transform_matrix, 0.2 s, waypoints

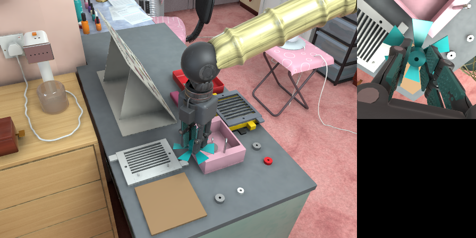R 697 -49 138, 0 1 -100, -100 -6 0, 25. Base. Camera 331 394 705, 52 -55 -65, -71 -70 2
matrix: 0.065 -0.998 0.003 0.697 -0.998 -0.065 0.014 -0.049 -0.013 -0.004 -1.000 0.138; gripper: 0.025
base: 0.000 0.000 0.000

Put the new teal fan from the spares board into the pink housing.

matrix: 0.099 -0.995 0.000 0.707 -0.995 -0.099 0.002 -0.099 -0.002 0.000 -1.000 0.155; gripper: 0.000
base: 0.000 0.000 -0.001
